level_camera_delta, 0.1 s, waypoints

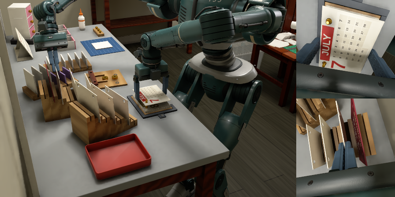R -322 507 1071, 20 82 -53, -94 0 -35, 1. L 13 619 1093, 0 100 0, 92 0 39, 99. Base. Camera 1464, 0 51 86, 100 0 0

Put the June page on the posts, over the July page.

R500499501500500500499 L500514500500499500494 B500500500
